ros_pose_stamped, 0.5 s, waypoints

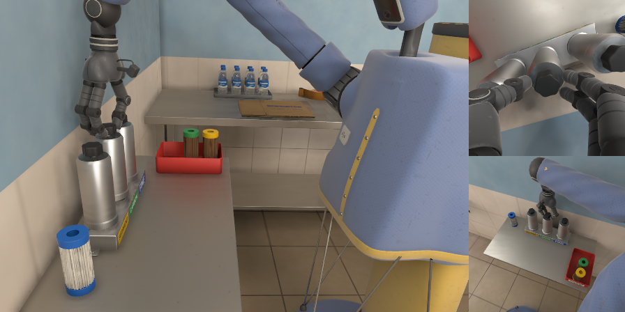R 778 -37 239, 5 0 -100, 46 89 2, 46, tips 0 -35 176, 15 33 177, -15 33 177. Base. Camera 583 807 511, -13 -91 -39, -99 12 5
pose: {position: {x: 0.7781, y: -0.0369, z: 0.2390}, orientation: {x: 0.236, y: 0.971, z: 0.005, w: 0.026}}
gripper: {position: 0.0458}
thumb: {thumb_x: 0.0000, thumb_y: -0.0354, thumb_z: 0.1764}
index: {index_x: 0.0152, index_y: 0.0331, index_z: 0.1774}
middle: {middle_x: -0.0152, middle_y: 0.0326, middle_z: 0.1775}
base: {forward: 0.0000, left: 0.0000, turn_left: 0.000}

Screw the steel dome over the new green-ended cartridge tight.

pose: {position: {x: 0.7782, y: -0.0368, z: 0.2386}, orientation: {x: -0.251, y: 0.968, z: -0.009, w: 0.025}}
thumb: {thumb_x: 0.0000, thumb_y: -0.0353, thumb_z: 0.1763}
index: {index_x: 0.0152, index_y: 0.0330, index_z: 0.1773}
middle: {middle_x: -0.0152, middle_y: 0.0330, middle_z: 0.1775}
base: {forward: -0.0001, left: 0.0001, turn_left: 0.000}
